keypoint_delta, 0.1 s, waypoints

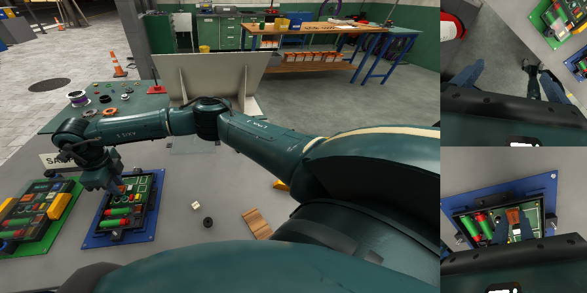R -311 437 272, 1 100 0, -12 0 99, 21. L -568 241 -16, 0 100 0, 80 0 60, 110. Base. Head -37 44. Camera 478, 0 69 72, 100 0 0

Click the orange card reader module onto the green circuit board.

R500505500497500520502500479 L500500500 B500500500 E503499
